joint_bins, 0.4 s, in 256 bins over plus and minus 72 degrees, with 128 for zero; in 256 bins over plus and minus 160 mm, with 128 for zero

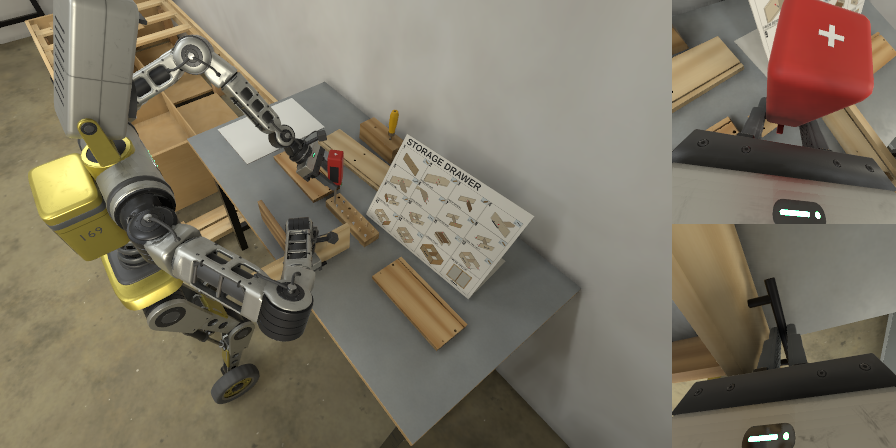R joints 89 69 -119 124 71 -65 61, 328 -281 56, 2 0 -100, -4 -100 0, 11. L joints 116 -11 -147 84 28 -8 121, 543 -115 163, 49 -51 -70, -71 -70 1, 42. Torso joints 448. Base. Camera 91 -765 1001, 34 49 -80, 82 -58 0

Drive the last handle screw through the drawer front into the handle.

128 128 128 128 128 128 128 0 124 127 127 124 135 129 120 3 128 128 128 128
